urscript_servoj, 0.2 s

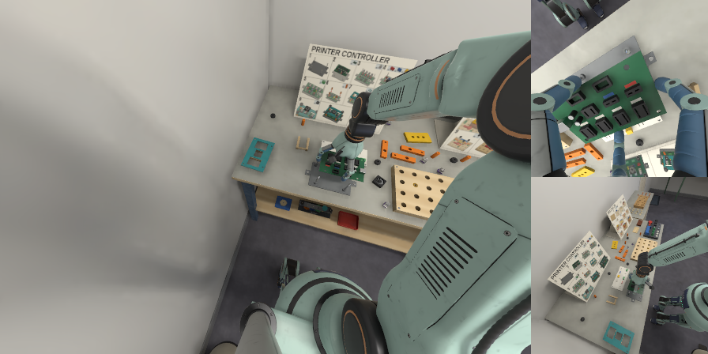R joints -9 22 110 -2 41 -20, 441 70 104, -1 0 -100, 87 50 -1, 114, tips 0 -67 146, 54 31 147, -57 32 147. Torso joints 288. Base. Camera 32 228 669, 44 13 -89, 28 -96 0
servoj([-0.1540, 0.3882, 1.9256, -0.0300, 0.7126, -0.3490])
rq_move(50)
set_thumb([0.000, -0.067, 0.146])
set_index([0.054, 0.031, 0.147])
set_middle([-0.057, 0.032, 0.147])
set_torso([0.288])
set_base([0.000, 0.000, 0.0000])

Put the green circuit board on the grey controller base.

servoj([-0.1750, 0.4091, 1.9619, -0.0348, 0.6581, -0.3226])
rq_move(78)
set_thumb([0.000, -0.063, 0.147])
set_index([0.051, 0.030, 0.147])
set_middle([-0.052, 0.028, 0.147])
